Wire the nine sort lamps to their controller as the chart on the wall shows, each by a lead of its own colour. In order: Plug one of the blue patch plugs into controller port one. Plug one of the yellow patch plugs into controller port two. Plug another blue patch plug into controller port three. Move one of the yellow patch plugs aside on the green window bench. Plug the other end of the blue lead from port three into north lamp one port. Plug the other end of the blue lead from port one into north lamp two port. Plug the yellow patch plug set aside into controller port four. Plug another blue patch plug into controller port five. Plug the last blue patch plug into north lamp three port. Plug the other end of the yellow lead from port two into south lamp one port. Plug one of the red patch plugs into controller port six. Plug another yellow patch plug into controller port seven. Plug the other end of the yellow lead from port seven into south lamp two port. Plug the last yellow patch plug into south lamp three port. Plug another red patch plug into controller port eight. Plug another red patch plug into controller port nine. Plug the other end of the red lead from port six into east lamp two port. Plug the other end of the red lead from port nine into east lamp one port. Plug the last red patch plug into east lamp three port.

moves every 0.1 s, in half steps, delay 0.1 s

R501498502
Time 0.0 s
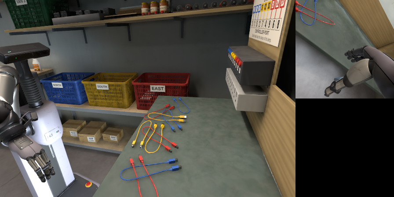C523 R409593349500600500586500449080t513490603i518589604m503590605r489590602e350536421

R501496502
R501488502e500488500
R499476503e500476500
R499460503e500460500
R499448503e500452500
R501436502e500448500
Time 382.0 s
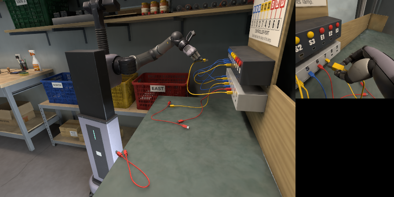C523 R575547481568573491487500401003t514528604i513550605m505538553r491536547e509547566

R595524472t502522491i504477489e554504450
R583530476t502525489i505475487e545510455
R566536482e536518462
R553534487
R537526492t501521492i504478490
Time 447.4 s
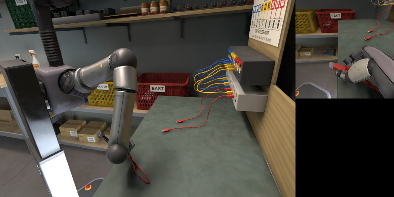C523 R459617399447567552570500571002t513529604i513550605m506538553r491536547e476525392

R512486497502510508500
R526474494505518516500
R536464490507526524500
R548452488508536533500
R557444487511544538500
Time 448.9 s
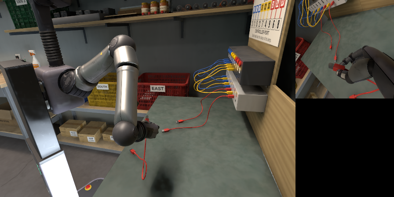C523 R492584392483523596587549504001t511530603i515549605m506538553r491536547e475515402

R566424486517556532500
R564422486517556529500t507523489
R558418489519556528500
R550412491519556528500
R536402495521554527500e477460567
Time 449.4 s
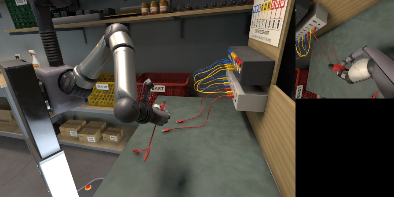C523 R508565388523511597568570476000t510531603i514549605m506538553r491536547e470504412

R522394498522554526500t506520491i503480490e472460575
R510390501523554523500t506512496i501487495r500500499e467462578
R501388502525552522500t506509498i501491497e460464577
R497388502525550522500t505509497e459470573
R497388502527546521500e460476570
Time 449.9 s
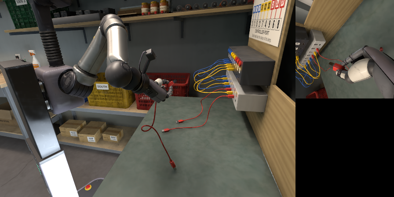C523 R512542387557503582542585468002t514529604i514550605m506538553r491536546e462496428

R498390504527544519500e463480564
R499394505527542519500e467486554
R498404504525538515500e471490545
R498416504523532515500e476494535
R498438504518524510500
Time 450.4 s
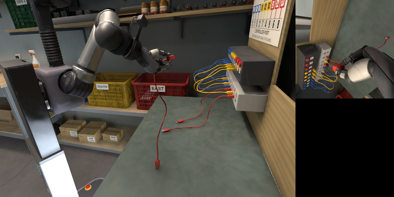C523 R513521387578498562522594475002t514529604i514550605m506538553r491536546e456493440

R499456503511516507500
R499476503506508503500t501509497i501490496
hold
hold
hold
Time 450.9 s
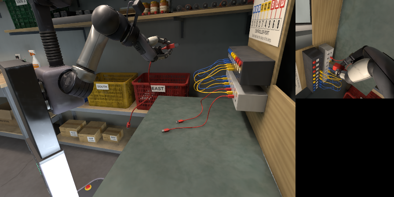C523 R513515387583498556517596479002t514529604i513550605m506538553r491536546e454493442

hold
hold
hold
hold
hold
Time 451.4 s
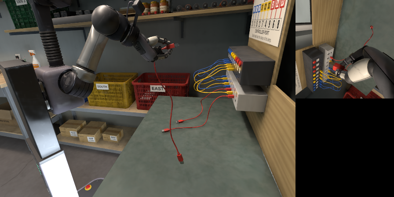C523 R513515387583497556517596479002t514529604i513550605m506538553r491536546e454493442

Rt500510497
hold
R498494504501502502500
R500488507504506502500
R503480517510512506500
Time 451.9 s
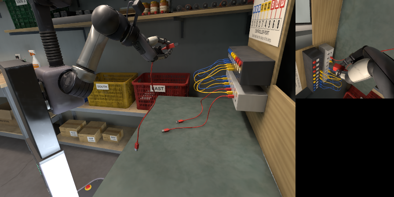C523 R513515387583498555516597480002t512529604i513550605m506538553r491536546e454493442

R508476530517520509500
R518482543523526515500
R527496554526530517500e504524558
R533516552526526517500e509530555
R534534542522522513500e513530546
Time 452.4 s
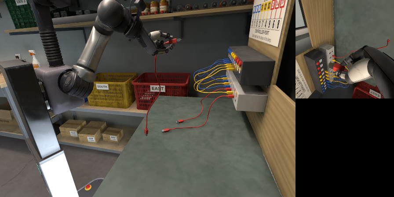C523 R517512394591498541506599491002t512529604i513550605m506538553r491536546e453495449

R525542527515514510500e513524530
R513542513508508505500
R501538506
R498532504
R498530504
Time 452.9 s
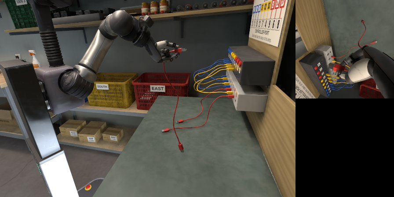C523 R521522398594500533500600500002t512529604i513550605m506538553r491536546e455499456

R498528501500500500500
R498530501
R498532501
R503542505e515514505
R511552510e520520507
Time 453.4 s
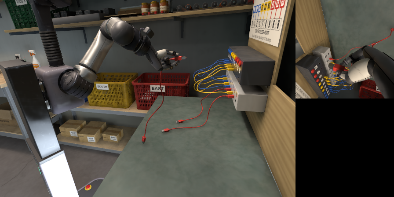C523 R521529398594500534500600500002t512529604i513550605m506538553r491536546e456501457

R527562519t503510497e523526512
R545566529e525530515
R564564541e526536520
R579560551e526542524
R587558557t503513495i502488495e524544525
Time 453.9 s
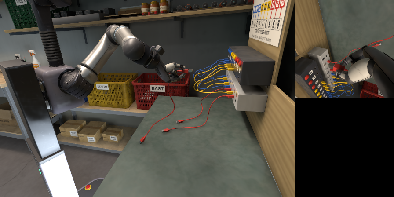C523 R532542404594500534500600500002t512529604i513550604m506538553r491536546e462507460

R591558560t503516494i502485494e525546522
R586564558t504518493i503483493e526548520
R582572556t504520491i504480491e526550517
R574582554t504523490i504478490e527552514
R567590551t504524489i504477489e528554511
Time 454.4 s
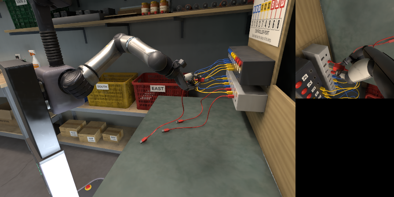C523 R550557416594500534500600500001t513530603i513550604m506538553r491536546e467518464

R562594549t504523489e528558509
R562596549e527560507
R563594547e526562505
R563588544e528560497
R565572538e529556490
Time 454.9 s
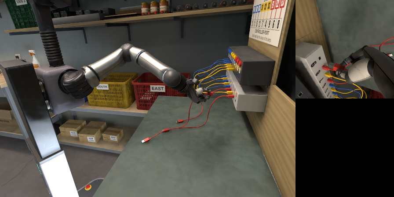C523 R564577426594500534500600500001t512531603i513550605m506538553r491536546e473530465

R568554532
R565534524
R561516517
R550504510
R536498506
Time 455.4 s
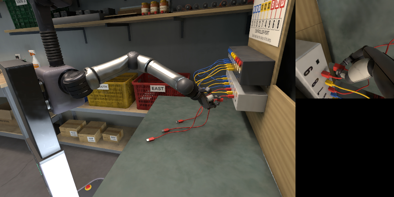C523 R578585431594500534500600500001t512531603i513550605m506538553r491536546e479537461

R520496502t503515494i503483493
R508496502t502508497i502490496
hold
hold
Ri501490497
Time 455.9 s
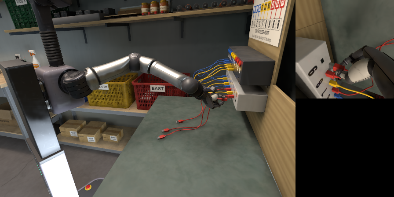C523 R581585432594500533500600500002t513529603i514550604m506538553r491536546e480538459

hold
hold
hold
R497496499
hold
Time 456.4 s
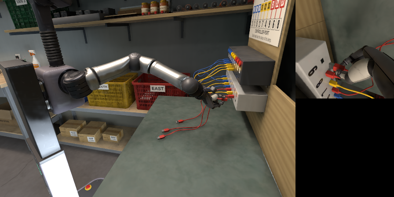C523 R581585432594500533500600500002t513530603i513550605m506538553r491536546e480538459

R496496498
hold
hold
hold
hold
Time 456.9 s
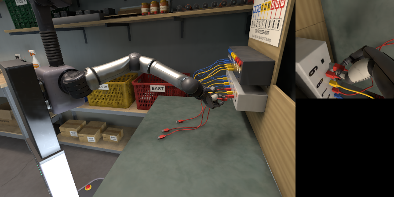C523 R581585431594500533500600500002t513530603i513550605m506538553r491536546e480538459

hold
R503498498499502505500
R510496494497504511500
R517496490495506515500
R518494487495508515500
R514496489497506511500
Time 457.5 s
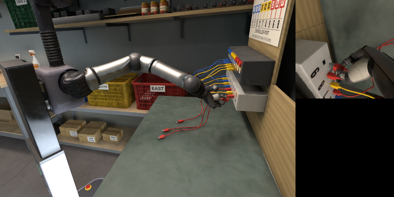C523 R583585430595506531494600498002t513530603i513550605m506538553r491536546e481538456

R510496494
hold
R502498503
R500498504
R501498506t500509498i502489496
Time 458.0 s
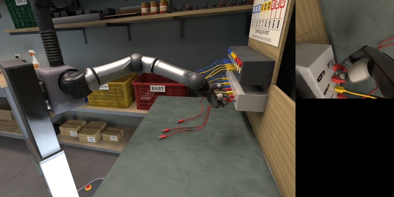C523 R585585429595510529490599497002t513530603i513550605m506538553r491536546e482539455

R502496503e501512502
R502496499500498500500e502508496
R500498496500488500500e509506483
R498498489500476500500
R497498483499466498500
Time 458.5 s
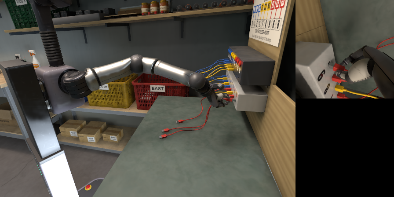C523 R586585430594510532490599497002t511529604i513550605m506538553r491536546e483540453

R499496482499462498500
R499496487500470500500t503510496
R502496492500482500500t503512496i502487495
Rt503515494i502484493r500500501
Rt503517493i503482492
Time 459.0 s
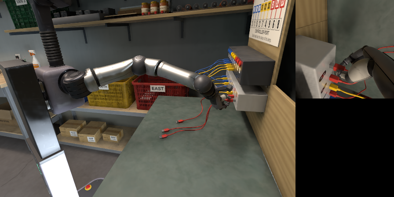C523 R586585427585510551491599495002t512530604i513550605m506538553r491536546e486540444

Rt504520491i504480490
Rt504522490i505477489
Rt504523490i505476488
hold
hold
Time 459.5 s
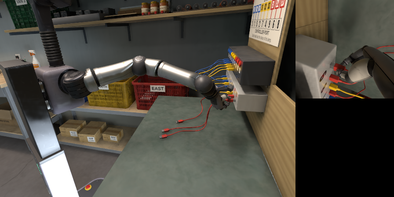C523 R586585427585510552491599495001t512530603i513550604m506538553r491536547e486540444

Rt506530483i507469481
Rt506532481i507468479
Rt506534480i508466478
Rt506533481
R502500499
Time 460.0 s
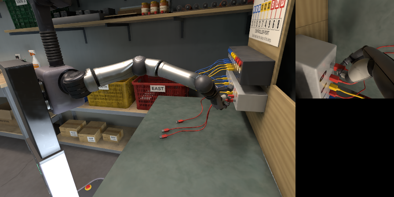C523 R586585427585510552491599495000t512531603i513550604m506538553r491536547e486540444

hold
R504498500
R508498498
R511498496
R514498496
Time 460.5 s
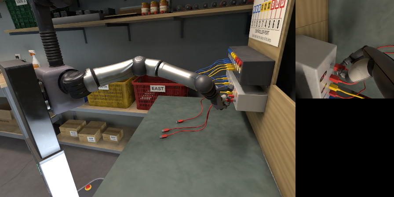C523 R586585427585510552491599495000t511531603i513550604m506538553r491537547e487541443

R514498496
hold
hold
hold
Rt510530482
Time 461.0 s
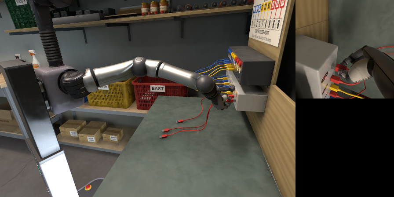C523 R587585427585510552491599495000t509533602i513551605m506538553r491536547e487541442

hold
hold
R504496500
R503494501
R499494503
